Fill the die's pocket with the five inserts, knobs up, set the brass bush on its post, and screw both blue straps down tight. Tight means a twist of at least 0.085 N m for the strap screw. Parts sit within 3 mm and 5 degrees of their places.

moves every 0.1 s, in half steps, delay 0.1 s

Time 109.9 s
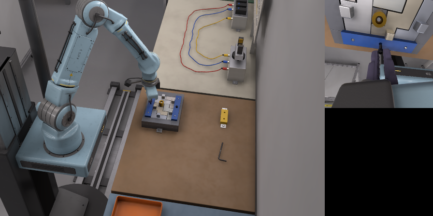C546 R495817566500600500522500403008e445702558

R499508501
R500508500
R501510499
R500510500
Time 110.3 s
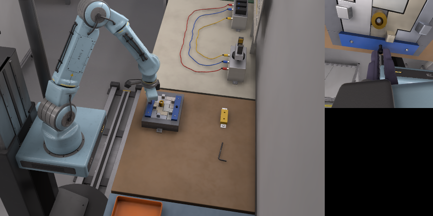C546 R495819566500600500522500403008e446703558

R500510500
R500508500
R500506500
hold
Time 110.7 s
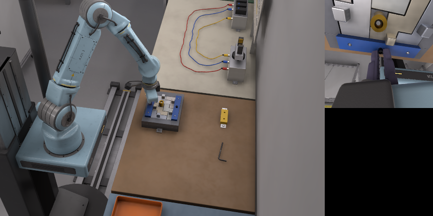C546 R495821566500600500522500403008e447703559

hold
R501502501500550500500
R504502504500600500500
R504502504499620501500e474522555
R505502503499618501500
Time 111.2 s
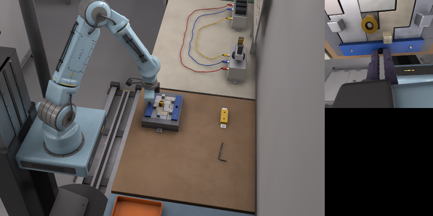C546 R495821566500600500476500403008e444706566

R505502503500620500500
R506502500500622500500
R506502500500620500500
R506502497500610500515e480538556
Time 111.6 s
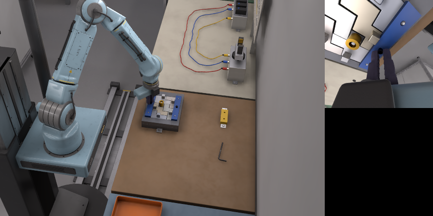C546 R497821566500600500409499458008e440712577

R506502497500572500507
R507502499500518500500
R503502500500456500500
R497500505500408500500
